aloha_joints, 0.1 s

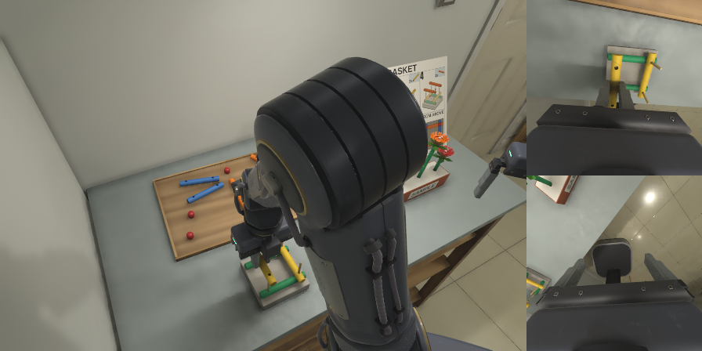R joints -39 30 -16 93 -11 66 30, 442 -58 1049, 0 0 -100, 0 -100 0, 110. L joints 18 -1 -28 132 -25 37 16, 219 404 932, 0 0 -100, 69 -73 0, 15. Torso joints 538. Base. Camera -128 320 1557, 67 17 -72, 28 -96 4
[0.311, -0.015, -0.493, 2.304, -0.431, 0.638, 0.276, 0.14, -0.676, 0.530, -0.274, 1.631, -0.197, 1.154, 0.522, 1.00, 0.538, 0.000, 0.000, 0.000]

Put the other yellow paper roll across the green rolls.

[0.325, 0.036, -0.505, 2.319, -0.424, 0.564, 0.266, 0.10, -0.675, 0.530, -0.274, 1.630, -0.197, 1.154, 0.521, 1.00, 0.538, 0.000, 0.000, 0.000]
